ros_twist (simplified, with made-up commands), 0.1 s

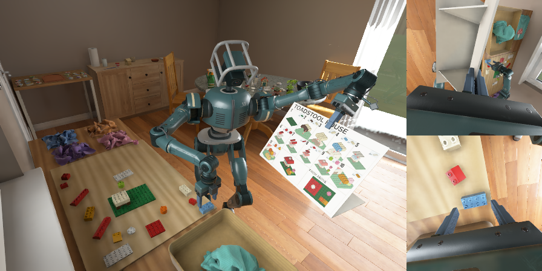R 530 -198 66, -1 0 -100, -47 88 0, 74. L 542 279 430, 13 -48 -87, 24 -83 50, 3. Base. Camera 1244 -352 828, -85 15 -50, 15 99 3

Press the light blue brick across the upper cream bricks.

right_twist: {linear: {x: 0.000, y: 0.000, z: 0.000}, angular: {x: 0.00, y: 0.00, z: 0.00}}
right_gripper: {position: 0.074}
left_twist: {linear: {x: 0.000, y: 0.000, z: 0.000}, angular: {x: 0.00, y: 0.00, z: 0.00}}
left_gripper: {position: 0.000}
cmd_vel: {linear: {x: 0.000, y: 0.000}, angular: {z: 0.00}}
